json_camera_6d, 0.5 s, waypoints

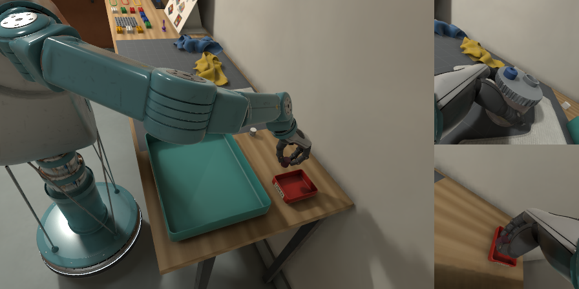R 208 44 720, -12 70 70, 99 2 15, 17, tips 15 29 124, 22 61 125, 4 61 125. L -136 -210 983, 77 64 2, -47 58 -66, 86, tips 16 6 125, 21 -94 125, 5 -96 125. Base. Camera 600, 11 -70 -70
{"right": {"position": [0.208, 0.044, 0.720], "rotation": [-0.095, -0.711, 0.697, 0.988, 0.019, 0.154], "gripper": 0.017, "thumb": [0.015, 0.029, 0.124], "index": [0.022, 0.061, 0.125], "middle": [0.004, 0.061, 0.125]}, "left": {"position": [-0.136, -0.210, 0.983], "rotation": [0.431, -0.499, -0.752, -0.474, 0.583, -0.659], "gripper": 0.086, "thumb": [0.016, 0.006, 0.125], "index": [0.021, -0.094, 0.125], "middle": [0.005, -0.096, 0.125]}, "base": [0.000, 0.000, 0.000]}

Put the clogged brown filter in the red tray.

{"right": {"position": [0.240, 0.095, 0.719], "rotation": [-0.042, -0.708, 0.705, 0.992, 0.055, 0.114], "gripper": 0.002, "thumb": [0.016, 0.035, 0.123], "index": [0.020, 0.056, 0.124], "middle": [0.004, 0.059, 0.124]}, "left": {"position": [-0.136, -0.210, 0.984], "rotation": [0.431, -0.497, -0.753, -0.474, 0.585, -0.658], "gripper": 0.071, "thumb": [0.014, -0.027, 0.127], "index": [0.020, -0.067, 0.124], "middle": [0.005, -0.080, 0.124]}, "base": [0.000, 0.000, 0.000]}
